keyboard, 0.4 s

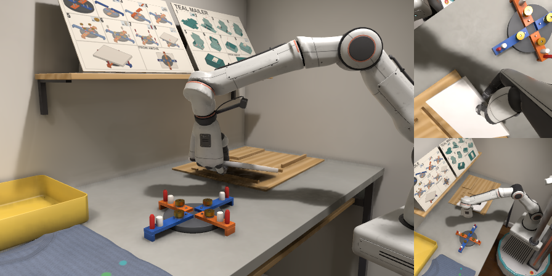R 60 273 1088, 30 50 81, -17 87 -47, 0, tips 22 55 176, 22 86 177, 9 63 89, -14 60 80, -31 59 73. Base. Camera 358, 0 18 98, 100 0 0

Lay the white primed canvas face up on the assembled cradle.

> r56 s10 i11 q3 l4 thumb 0 1 -1 index -1 1 1 ring 0 1 0
